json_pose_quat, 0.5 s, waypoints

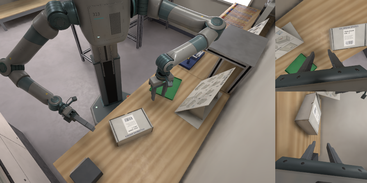R 528 -259 143, 77 59 -24, 29 0 96, 50. L 514 161 211, 5 0 -100, 2 -100 0, 60. Base. Camera 943 -199 954, -54 28 -79, 40 91 4
{"right": {"position": [0.528, -0.259, 0.143], "rotation": [0.225, 0.409, 0.672, 0.575], "gripper": 0.050}, "left": {"position": [0.514, 0.161, 0.211], "rotation": [0.002, 1.000, 0.009, 0.026], "gripper": 0.060}, "base": [0.000, 0.000, 0.000]}

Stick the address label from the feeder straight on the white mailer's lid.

{"right": {"position": [0.528, -0.260, 0.143], "rotation": [0.227, 0.409, 0.672, 0.574]}, "left": {"position": [0.515, 0.163, 0.212], "rotation": [0.001, 1.000, 0.007, 0.025]}, "base": [0.000, 0.000, 0.001]}
